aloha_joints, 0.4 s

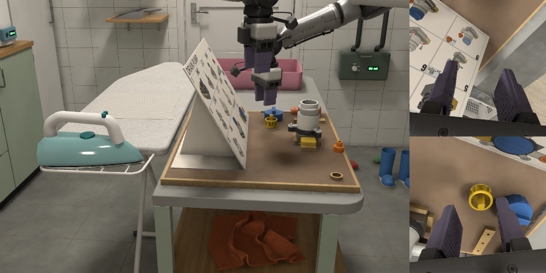R joints 57 26 -91 80 -118 71 -14, 513 -122 114, 0 0 -100, 96 -29 0, 42. L joints 75 31 -102 124 69 -82 -15, 359 81 278, 0 0 -100, -94 35 0, 46. Torso joints 601. Base. Camera -378 854 523, 72 -59 -38, -64 -77 -1
[1.317, 0.544, -1.773, 2.170, 1.199, -1.430, -0.255, 0.49, 0.996, 0.446, -1.584, 1.393, -2.054, 1.237, -0.242, 0.45, 0.601, 0.000, 0.000, 0.000]

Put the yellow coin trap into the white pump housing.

[1.316, 0.544, -1.773, 2.171, 1.199, -1.430, -0.255, 0.49, 0.960, 0.454, -1.595, 1.352, -2.070, 1.186, -0.272, 0.24, 0.601, 0.000, 0.000, 0.000]
